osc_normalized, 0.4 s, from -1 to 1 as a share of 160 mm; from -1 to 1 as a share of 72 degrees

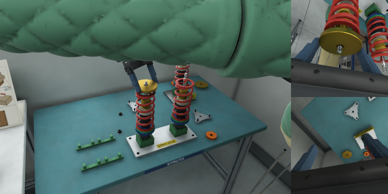R 627 -73 381, 0 0 -100, 25 97 0, 106. L 539 370 327, -44 -25 -86, 50 -87 0, 86. Camera -136 605 744, 79 -27 -55, -31 -95 2

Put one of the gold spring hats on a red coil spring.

[0.000, 0.000, 0.000, 0.000, 0.000, 0.000, -0.92, 0.002, 0.005, -0.055, 0.000, 0.000, 0.000, -0.38]
